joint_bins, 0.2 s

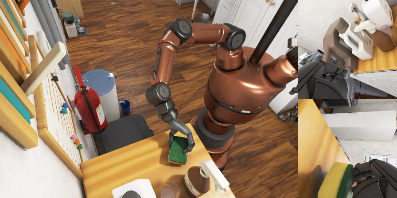R joints 43 55 51 69 -7 49 -126, 637 -231 45, 61 15 -78, -12 99 9, 48, tips 13 7 104, 18 69 105, 3 67 106, -11 62 102. L joints -38 22 -7 78 -36 61 38, 513 19 300, 0 0 -100, -100 0 0, 81, tips 13 10 103, 18 -89 104, 3 -89 105, -11 -90 102. Torso joints 443. Camera 965 -249 739, -56 -20 -80, -38 93 4

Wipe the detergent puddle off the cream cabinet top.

130 132 127 134 127 121 125 105 128 128 128 128 128 128 128 129 128 128 128 128 128 128 128 128 128 128 128 255 128 128 128 128 128 128 128 128 128 128 128 128 128
